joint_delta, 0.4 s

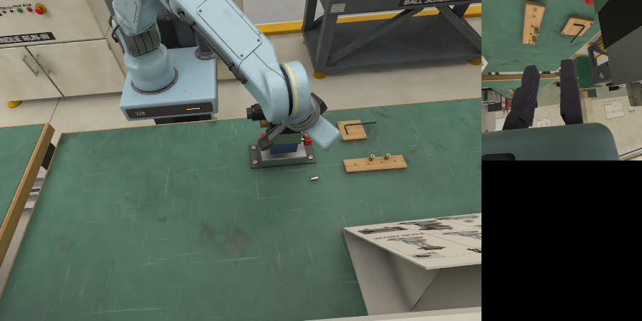R joints -28 42 15 78 7 69 -114, 488 446 180, -27 46 -84, -86 -51 -1, 24. Torso joints 472. Base. Camera 873 287 654, -56 -1 -83, 6 100 -5

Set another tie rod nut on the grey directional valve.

R506591511501527402489500 B500500500
